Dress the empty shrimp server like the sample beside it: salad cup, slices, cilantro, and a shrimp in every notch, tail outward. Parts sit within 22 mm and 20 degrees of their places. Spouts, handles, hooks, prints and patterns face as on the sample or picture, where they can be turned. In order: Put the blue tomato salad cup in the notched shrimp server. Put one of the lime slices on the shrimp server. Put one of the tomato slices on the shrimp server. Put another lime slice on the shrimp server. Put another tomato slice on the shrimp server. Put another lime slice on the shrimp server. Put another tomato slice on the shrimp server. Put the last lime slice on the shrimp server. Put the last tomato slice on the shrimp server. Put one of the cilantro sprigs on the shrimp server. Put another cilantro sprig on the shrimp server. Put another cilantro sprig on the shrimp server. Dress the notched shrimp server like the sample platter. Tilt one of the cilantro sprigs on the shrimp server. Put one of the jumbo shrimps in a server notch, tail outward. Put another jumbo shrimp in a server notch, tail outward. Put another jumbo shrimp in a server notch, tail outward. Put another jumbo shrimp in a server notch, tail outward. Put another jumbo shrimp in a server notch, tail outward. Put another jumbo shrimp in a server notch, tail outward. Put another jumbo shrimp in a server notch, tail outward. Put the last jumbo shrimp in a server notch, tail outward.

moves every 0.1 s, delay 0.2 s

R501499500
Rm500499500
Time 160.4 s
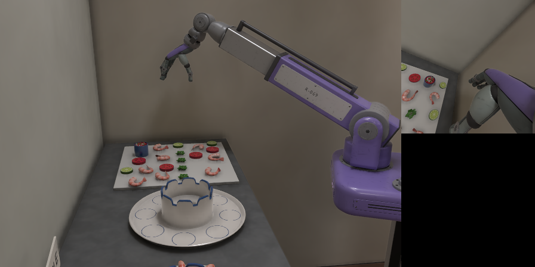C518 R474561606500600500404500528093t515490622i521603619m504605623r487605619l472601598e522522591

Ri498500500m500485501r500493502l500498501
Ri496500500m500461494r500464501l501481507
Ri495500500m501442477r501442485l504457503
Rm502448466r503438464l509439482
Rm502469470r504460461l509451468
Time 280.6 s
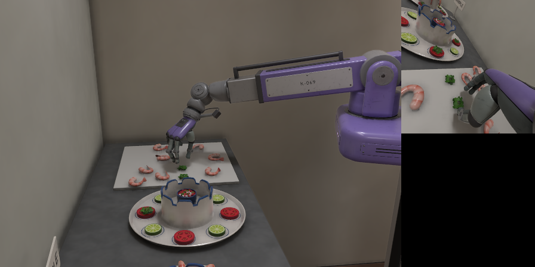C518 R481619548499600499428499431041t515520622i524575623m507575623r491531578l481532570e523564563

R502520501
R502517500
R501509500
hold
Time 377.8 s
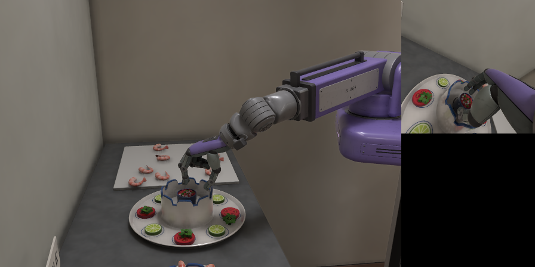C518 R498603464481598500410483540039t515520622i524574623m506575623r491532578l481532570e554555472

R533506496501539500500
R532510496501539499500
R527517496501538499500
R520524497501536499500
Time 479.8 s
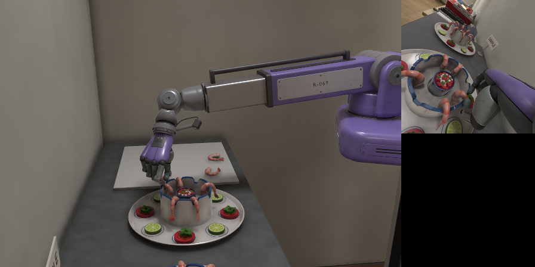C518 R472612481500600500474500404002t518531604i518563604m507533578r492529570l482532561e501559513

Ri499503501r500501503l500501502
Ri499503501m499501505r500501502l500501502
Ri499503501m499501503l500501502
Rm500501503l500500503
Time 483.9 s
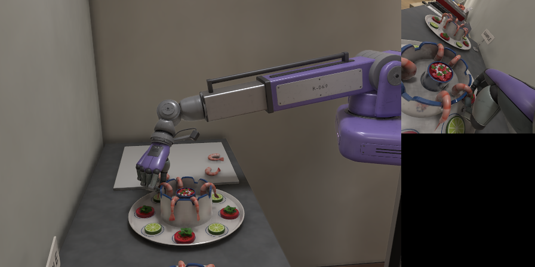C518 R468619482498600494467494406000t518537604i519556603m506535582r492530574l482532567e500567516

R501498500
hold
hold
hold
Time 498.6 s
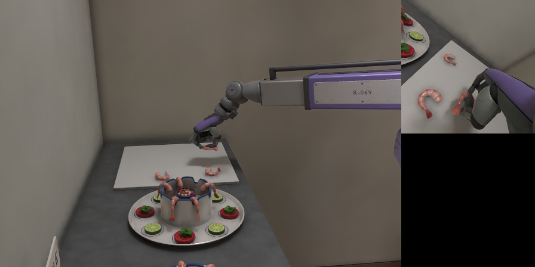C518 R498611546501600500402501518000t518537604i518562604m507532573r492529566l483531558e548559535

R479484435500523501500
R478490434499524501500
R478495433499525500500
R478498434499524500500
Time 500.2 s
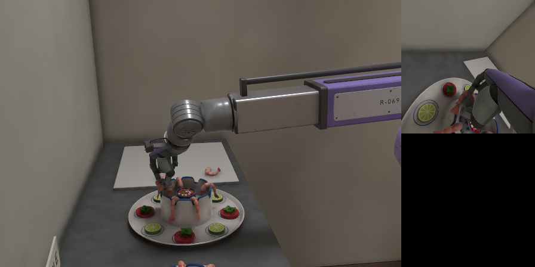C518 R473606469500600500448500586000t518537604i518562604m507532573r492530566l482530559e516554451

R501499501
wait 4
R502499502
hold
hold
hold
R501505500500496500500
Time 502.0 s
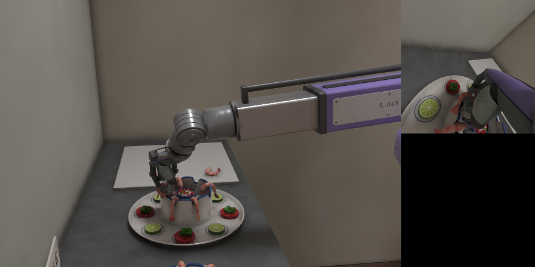C518 R473612469500600500442500582000t518537604i518562604m507532573r492530566l482530559e517559452

Rt500499500i500499500r500499500l500500499
Ri500501500r499500500l499500500
Rt500499500r500501500l500500501
Rt500499500i500502500r500501500l501500501
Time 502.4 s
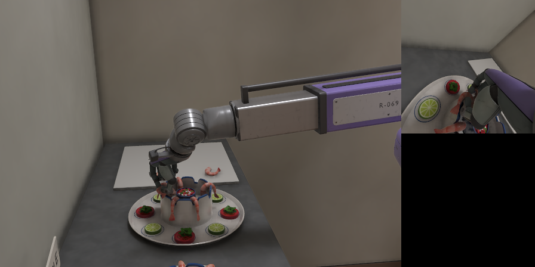C518 R473612469500600500442500582000t518536604i518563604m507532573r492529566l482530558e517559452

Rt500498500l501500500
Rt500494501i499505500m500500501l501500501
Rt500493501i499505501m500501507r500500503l501500504
Ri499503501m500502509r499500503l500501509
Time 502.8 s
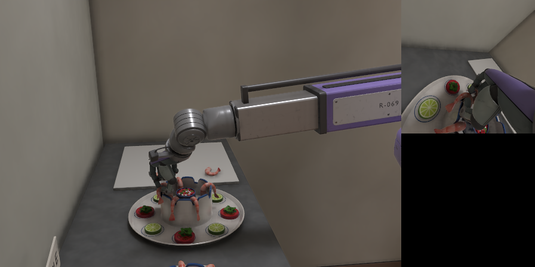C518 R473612469500600500442500582000t518534604i518565605m507532573r492530566l482530559e517559452

Rt500496500m500501504r499499507
Rt500498499m500501505r499501507l500501505
Rm500501505r500500505
Rr500501503l501501502
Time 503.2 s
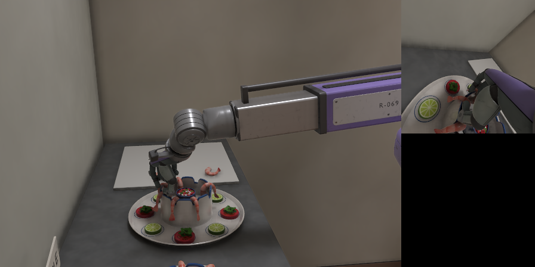C518 R473612469500600500442500582008t518528604i517568606m507534580r492530573l482531567e517559452

Rr500501503l501501502
R501498501m499501502l500501502
R501495501m499501502l500501502
R501491500500498500500l500501502
R501486500500495500500m500501501
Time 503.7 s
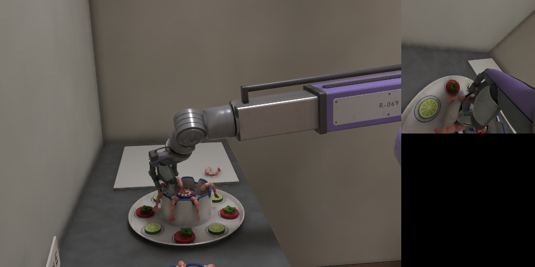C518 R473611469500600500442500582009t518528604i517568606m506535585r491531578l482532569e517558452

R500486500500487500500l500500501
R499489500500477500500
R498492500500468501500
R498495499499463501500
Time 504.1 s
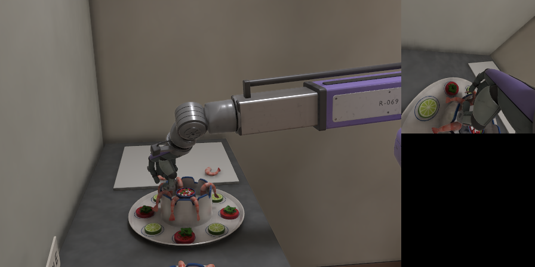C518 R473607469501600500433500574009t518528604i517568606m506536586r491531579l482532570e520554455

R497496499499462501500
R497498499500462500500
R497498499500461501500
R497499499499461501500
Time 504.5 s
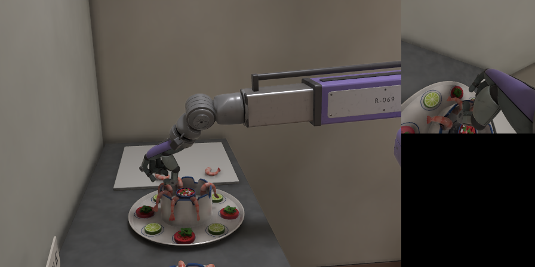C518 R471606469500600500406500534009t518528604i517568606m506536586r491531579l482532570e524553465

R497500500499461500500
R497501500499461500500
R497501499499461500500
R498501499499461500500
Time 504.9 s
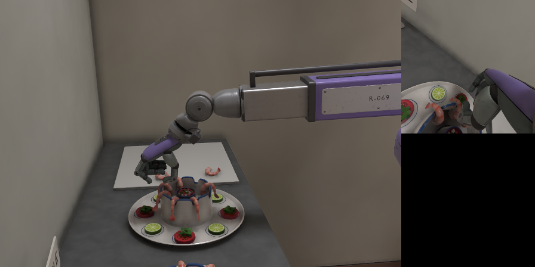C518 R470606468501600501403501476009t518528604i517568606m506536586r491531579l482532570e521554476

R498502499499461500500
R499502499499461500500
R499503499499461500500
R499503499499461500500
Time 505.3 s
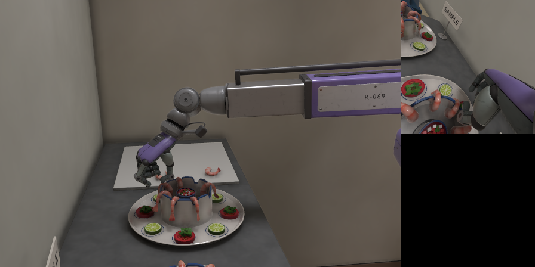C518 R469607467500600501428500431010t518528604i517568606m506536586r491531579l482532570e511554486

R499503500499461499500
R499503500500462499500
R499503500500461499500
R500504500500462499500
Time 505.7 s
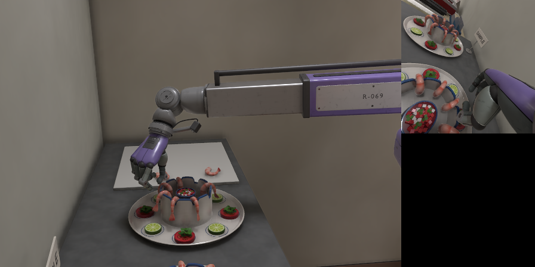C518 R468608467500600500466500406010t518528604i517568606m506536586r491531579l482532570e497556491

R500504500499465499500
R500504500500469499500
R500503500500475499500
R501502500500482500500
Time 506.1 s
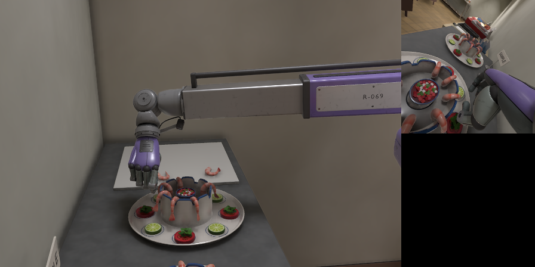C518 R467610467500600500514500401010t518528604i517568606m506536586r491531579l482532570e484558490

R501501500500489500500
hold
hold
hold
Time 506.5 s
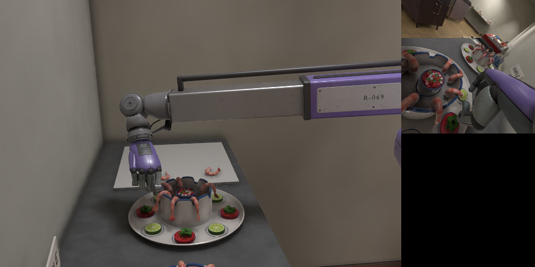C518 R467611467500600500536500407010t518528604i517568606m506536586r491531579l482532570e479559488

hold
hold
R506507499t500501500i500499499
R510515497500499500500t500503499i501496498m500500499r500499498l501500499
R509518497t500501500i500498499m500501500r500500499l500500501
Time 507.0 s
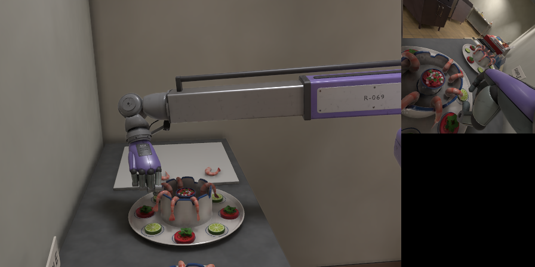C518 R468613466500600500536500407009t518528604i517568605m506536586r491531578l482532570e479559488

R505515499t500501500i500498500l500500501
R502508500t500504499i500496499m500499498r500499497l501500498
R502502501t500499500i500499500m500500501r499500500l500500501
Rt500500501i500501501r500500501
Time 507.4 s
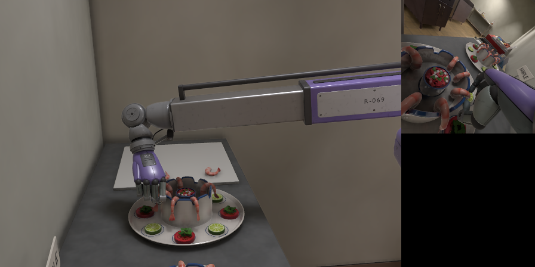C518 R470618466500600500537500407004t518531603i518564604m506536585r492531577l482532569e481565487

Rr500500501
hold
Rt500502500i501496499
Rt500505500i501495499
Ri501495499
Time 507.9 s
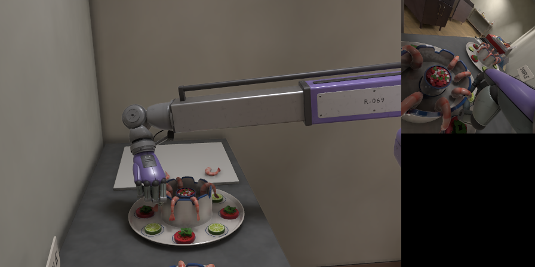C518 R470618466500600500537500407006t518530604i518565605m506536587r491531578l481532571e481565487

Ri500495499
Ri500495499
Rt500501500i500495499
Rt500502500i501495499
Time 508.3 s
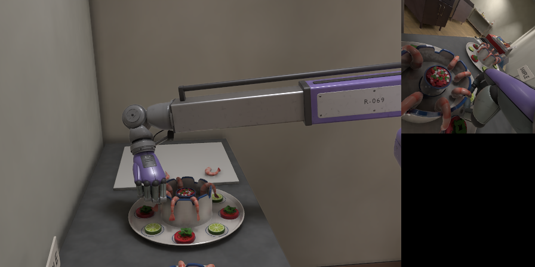C518 R470618466500600500537500407000t518535604i519559604m506536587r491531578l481532571e481565487

Rt500503500i500500499
Rt500501499i500499499m500500498r500500498l501500499
Rt500500498m500499497r500499497l501500497
Rt500501499i500497499m500499496r500499496
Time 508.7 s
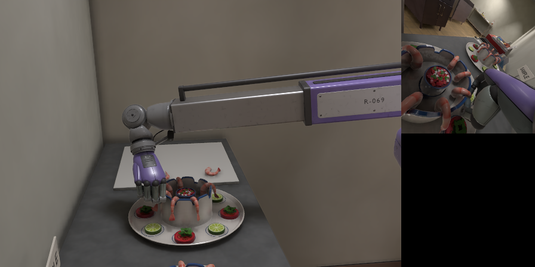C518 R470618466500600500537500407000t517536605i519557603m506536586r491531578l482532570e481565487

Rr500499496l501500497
Rm500499497
Rt500501499
R500499501500501500500r500500498
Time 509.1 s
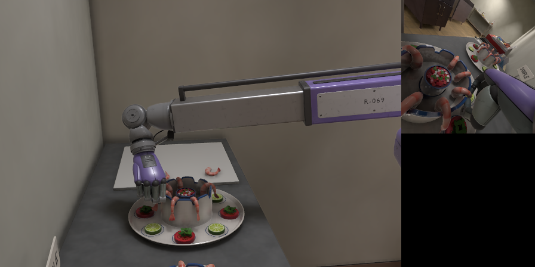C518 R470618466500600500537500407000t518536604i519556604m506535583r492530574l482532567e481565487

R499500501500503500500
R498500502501504501500
R499500502502505501500
R499500502502505501500
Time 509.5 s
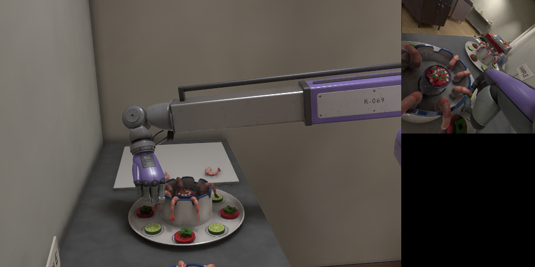C518 R469619466500600501533501406000t518536604i519556604m506535582r492530573l482532566e481565488

R500500501501505501500
hold
hold
hold
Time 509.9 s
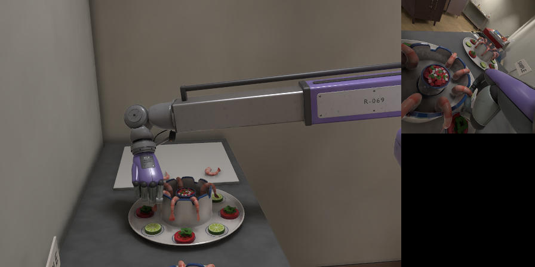C518 R468619466499600503528503404000t518536604i519556604m506535582r492530573l482532566e483565488

R501498500501500500500
hold
hold
R502498501
hold
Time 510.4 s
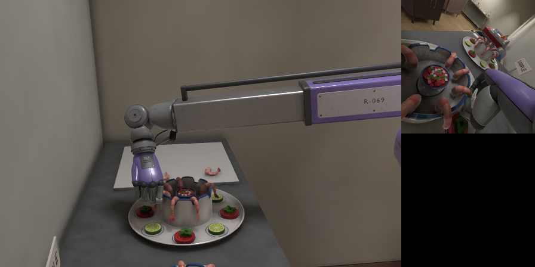C518 R468619466499600503528504404000t518536604i519556604m506535582r492530573l482532566e483565487

hold
hold
Ri500499500r500500499
Rt500499500i500501500r500500499
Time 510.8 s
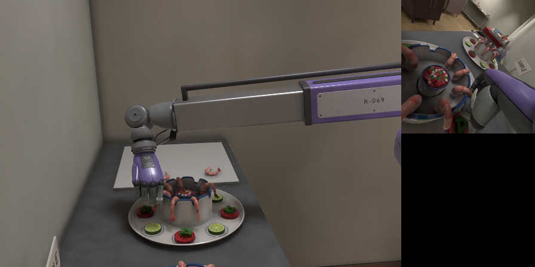C518 R469619466499600503528504404000t518536604i519556604m506535582r492530573l482532566e483565487

Rr499500500
Rt500498500i500501500r499500500
Ri500501500r500500499
Rt500497500i499503501r501500500
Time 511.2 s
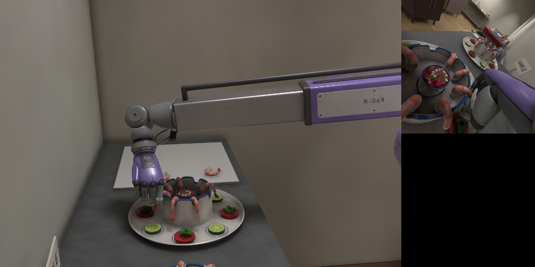C518 R469619466499600503528504404000t518535604i519557604m506535582r491530574l482532566e483565487

Rt500494500i499508501m500500502r500500501l500500501
Rt500494501i499508501m500501503r500500503l500501502
Rt500497500r499501503l500501503
Rm500501503l500501503
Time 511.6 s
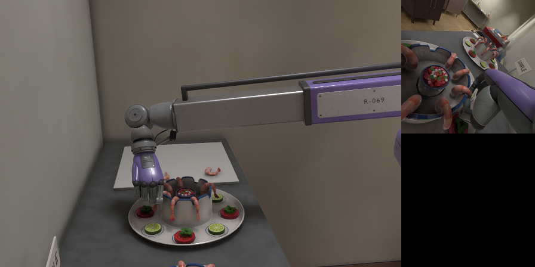C518 R469619466499600503528504404003t518531604i518562605m506535582r492530574l482531567e483565487

Rr500501501
Rm500501502r500500501
hold
Rl501500501
R499498500
R497496499
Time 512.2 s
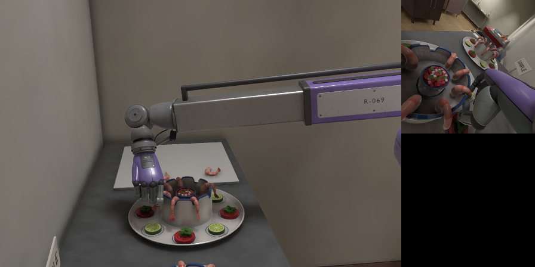C518 R469619466499600503528504404007t518529604i518566605m506536586r491531578l482532570e483565487

R495492498499498500500l500500501
R495489498498496500500
R495486499497494499500
R496485499497493499500
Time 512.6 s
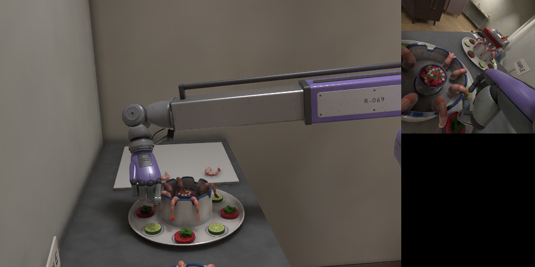C518 R467617465499600502530502405007t518529604i518566605m506536586r491531579l482532570e480563487

R498489500
R500494500
hold
hold
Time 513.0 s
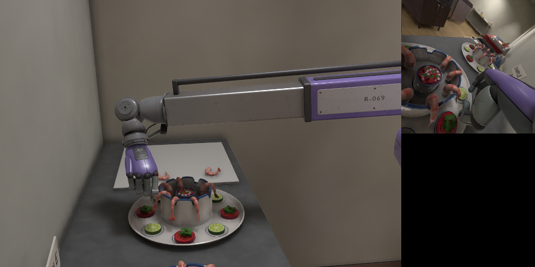C518 R465613465500600500536500407007t518529604i518566605m506536586r491531579l482532570e477560487

hold
R502493504502503502500t500498500i500502500
R503487509504507504500
R503485516508516505500
R503489521511525504500
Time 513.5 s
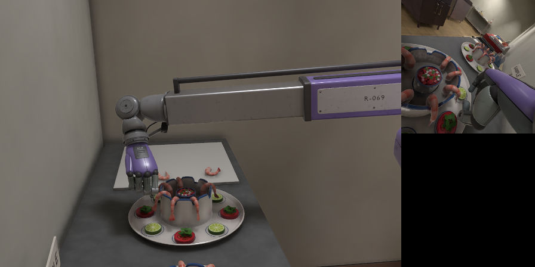C518 R465610467497600504530504405010t518527604i518568605m506537587r491531579l482532570e479558488

R503493524512531502500
R502496525512533502500
R501497526512535502500
R502497525511536502500
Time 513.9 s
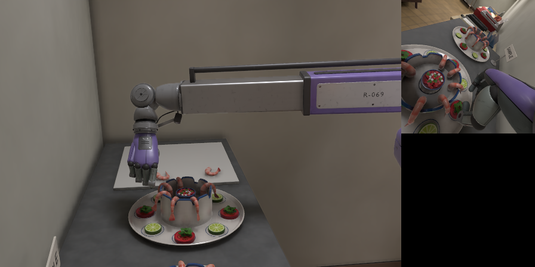C518 R466608476499598519495519402010t518527604i518568605m506537587r491531579l482532570e490552490

R502497524509536502500
R502498523507536503500
R501499524506537504500
R501499524505537504500
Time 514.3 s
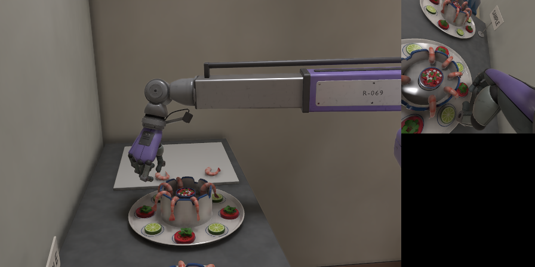C518 R466607487510595529444530423010t518527604i518568605m506537587r491531579l482532570e498550492

R502499524504537505500
R502499524502537505500
R502499525501537506500
R502499526500537507500
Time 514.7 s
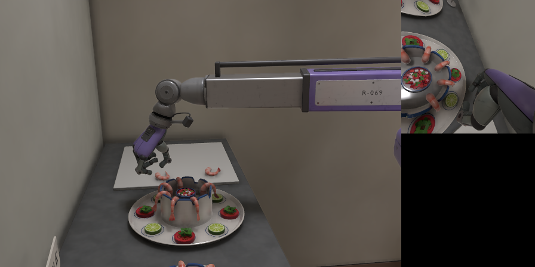C518 R467607495518595527415529455010t518527604i518568605m506537587r491531579l482532570e505550493

R503499526500537508500
R503499526499536508500
R503499526498536508500
R503500527498536509500
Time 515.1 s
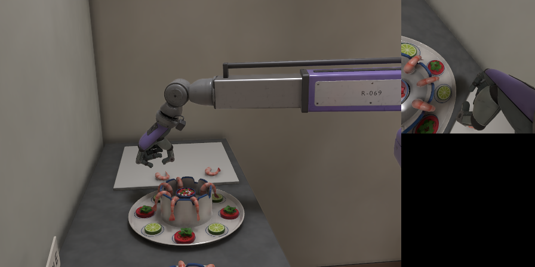C518 R467607505519597515402518507010t518527604i518568605m506537587r491531579l482532570e510551495

R503501528498536509500
R504502529498536509500
R504503530498536510500
R504506530498536510500
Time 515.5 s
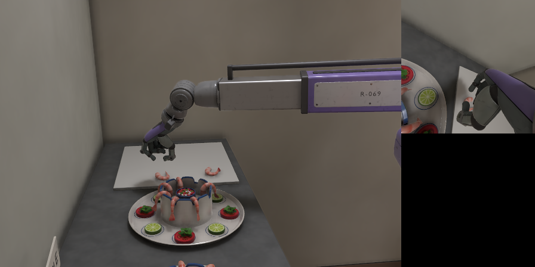C518 R468608514513599505413509548010t518527604i518568605m506537587r491531579l482532570e512553497

R504512528499536509500
R504518524499534507500
R503524515500531505500
R502527506501526503500
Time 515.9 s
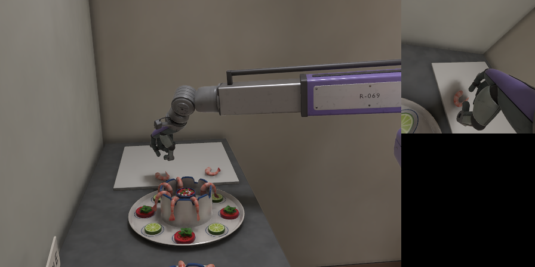C518 R468612525501600499444502583010t518527604i518568605m506537587r491531579l482532570e511559500

R501524501502520500500
R501518500501514498500
R501509500
R501503500500503499500
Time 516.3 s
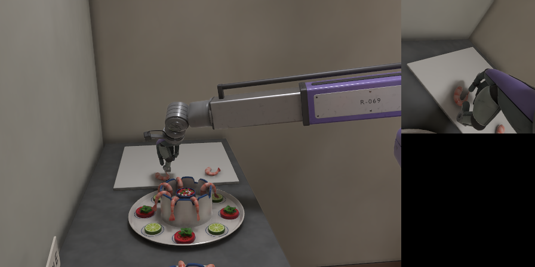C518 R468622527499600500470500595010t518527604i518568605m506537587r491531579l482532570e505568497

hold
hold
hold
R501505501
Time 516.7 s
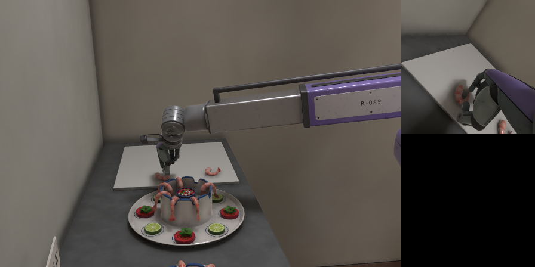C518 R468623527500600500473500596010t518527604i518568605m506537587r491531579l482532570e504568496

R501512501500501500500
R501516501
R501515500500502500500
R501513500
R501510500
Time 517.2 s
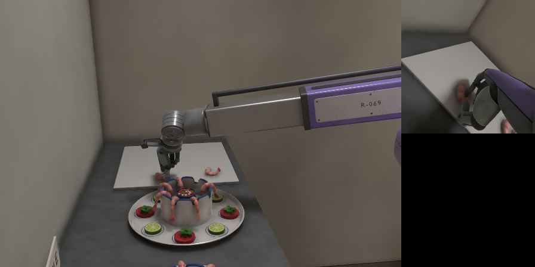C518 R468628527500600500474500596010t518527604i518568605m506537587r491531579l482532570e504573496

hold
hold
Ri499500501
hold
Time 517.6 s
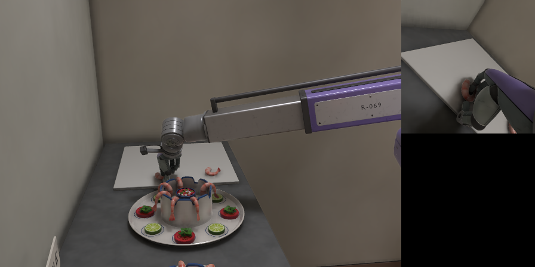C518 R468631527500600500475500597010t518527604i518568605m506537587r491531579l482532570e503576496

hold
Rt499504500i500497500
Rt500505500i501496500
Ri501496500
Rt500503500i500496500
R501500500i500496500
Rt500502500i500496499
